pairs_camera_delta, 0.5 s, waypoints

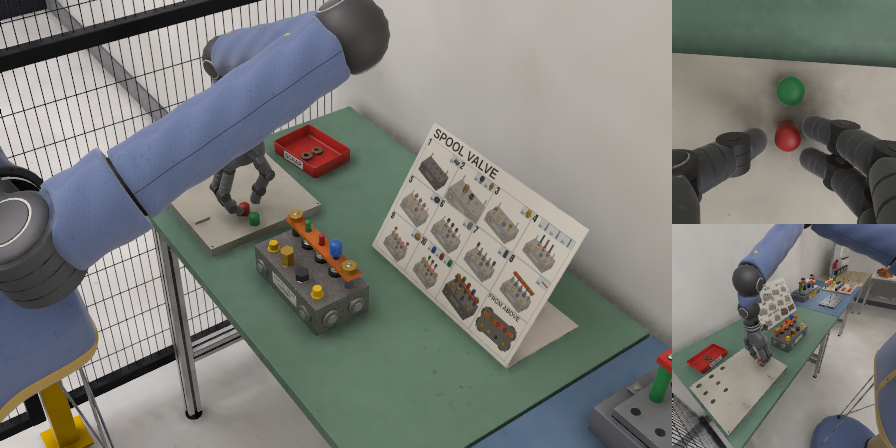R -201 -53 1871, 0 78 63, -83 36 -43, 28, tips 0 -26 176, 15 24 178, -15 25 178. Base. Camera 1174, 0 -78 -63

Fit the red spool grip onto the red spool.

position x=+0 y=+10 z=+8 rotation rx=+0.1 ry=+0.1 rz=+0.0 grip=-1 thumb thumb_x=+0 thumb_y=+2 thumb_z=+0 index index_x=+0 index_y=-2 index_z=+0 middle middle_x=+0 middle_y=-2 middle_z=+0 | base forward=+0 left=+0 turn_left=+0.0
